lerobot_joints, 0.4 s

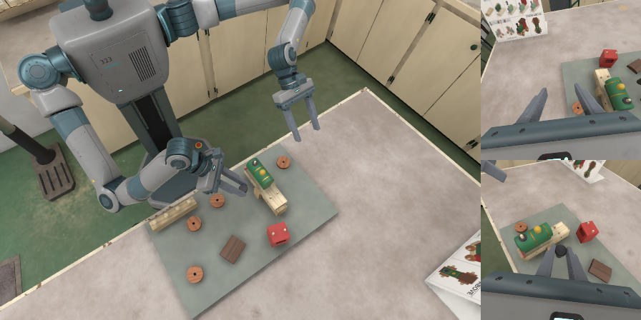R joints 50 5 -43 108 -143 95 16, 646 108 162, 44 48 -76, 74 -67 0, 28. L joints 109 73 -109 128 57 -64 -116, 619 390 223, 66 0 -75, 0 -100 0, 71. Torso joints 803. Base. Camera 937 -65 1008, -40 24 -88, 55 83 -3
{"right_j1.pos": 50.1, "right_j2.pos": 4.5, "right_j3.pos": -43.4, "right_j4.pos": 107.8, "right_j5.pos": -143.0, "right_j6.pos": 94.7, "right_j7.pos": 15.5, "right_grip.pos": 22, "left_j1.pos": 109.0, "left_j2.pos": 73.0, "left_j3.pos": -108.6, "left_j4.pos": 128.2, "left_j5.pos": 57.1, "left_j6.pos": -64.4, "left_j7.pos": -116.0, "left_grip.pos": 55, "t1.pos": 802.7, "forward.pos": 0.0, "left.pos": 0.0, "turn_left.pos": 0.0}

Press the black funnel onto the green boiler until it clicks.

{"right_j1.pos": 59.6, "right_j2.pos": -0.9, "right_j3.pos": -49.9, "right_j4.pos": 108.1, "right_j5.pos": -136.9, "right_j6.pos": 97.4, "right_j7.pos": 23.6, "right_grip.pos": 14, "left_j1.pos": 109.1, "left_j2.pos": 73.0, "left_j3.pos": -108.6, "left_j4.pos": 128.2, "left_j5.pos": 57.2, "left_j6.pos": -64.4, "left_j7.pos": -116.0, "left_grip.pos": 55, "t1.pos": 802.6, "forward.pos": 0.0, "left.pos": 0.0, "turn_left.pos": 0.0}
